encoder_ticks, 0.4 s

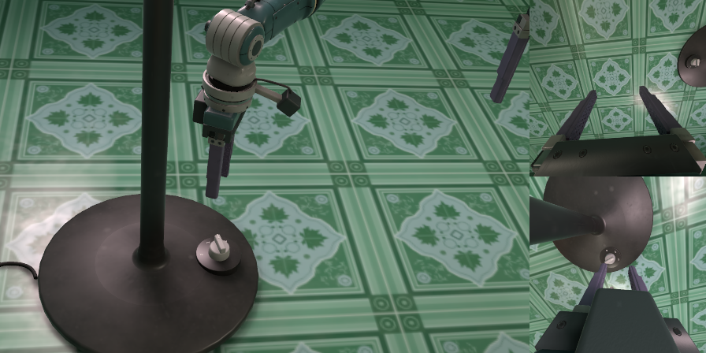R joints -3 10 42 85 11 -87 71, 194 -413 161, 3 -1 -100, -92 39 -4, 40. L joints 67 6 -85 106 69 -98 97, 240 -23 355, 0 0 -100, 0 -100 0, 80. Torso joints 32. Camera 929 -540 847, -72 19 -67, 14 98 13
2010,2166,2524,3010,2169,1057,2854,40,2816,2116,1079,3249,2831,933,3153,80,32

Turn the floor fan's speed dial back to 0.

2121,2107,2597,2860,2034,1173,3156,40,2815,2117,1079,3249,2831,934,3152,80,32
